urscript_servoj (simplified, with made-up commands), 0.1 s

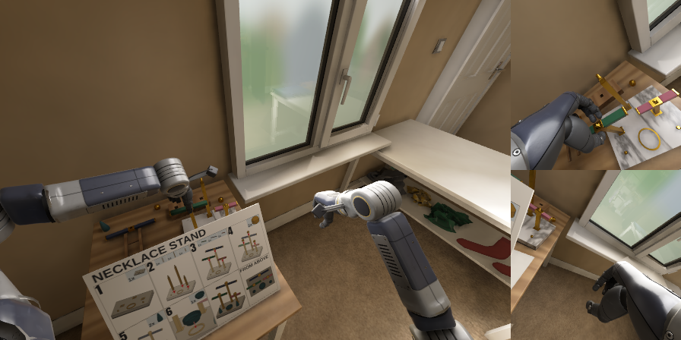R joints 41 40 -53 108 32 -91 11, 504 -165 930, 0 0 -100, 95 30 0, 11, tips 15 29 124, 15 65 125, 6 43 74, -10 40 66, -22 39 60. L joints 50 92 -103 96 58 -72 85, 540 266 915, -8 -4 -100, -86 -50 9, 24, tips 14 -27 124, 24 -66 126, 7 -66 125, -10 -41 65, -22 -40 58. Torso joints 563. Base. Head 4 39. Camera 119 7 1435, 77 6 -63, 7 -100 0
right: servoj([0.7224, 0.6985, -0.9259, 1.8792, 0.5613, -1.5826, 0.1856])
right: rq_move(227)
right: set_thumb([0.015, 0.029, 0.124])
right: set_index([0.015, 0.065, 0.125])
right: set_middle([0.006, 0.043, 0.074])
right: set_ring([-0.010, 0.040, 0.066])
right: set_little([-0.022, 0.039, 0.060])
left: servoj([0.8770, 1.6095, -1.7908, 1.6761, 1.0145, -1.2514, 1.4768])
left: rq_move(191)
left: set_thumb([0.014, -0.027, 0.124])
left: set_index([0.024, -0.066, 0.126])
left: set_middle([0.007, -0.066, 0.125])
left: set_ring([-0.010, -0.041, 0.065])
left: set_little([-0.022, -0.040, 0.058])
set_torso([0.563])
set_base([0.000, 0.000, 0.0000])
set_head([0.0748, 0.6853])

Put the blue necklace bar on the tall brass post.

right: set_index([0.016, 0.065, 0.125])
right: set_little([-0.021, 0.039, 0.059])
left: servoj([0.8785, 1.6133, -1.7859, 1.6773, 1.0195, -1.2546, 1.4734])
left: rq_move(190)
left: set_thumb([0.015, -0.027, 0.124])
left: set_index([0.024, -0.067, 0.126])
left: set_middle([0.007, -0.067, 0.125])
left: set_little([-0.022, -0.040, 0.059])
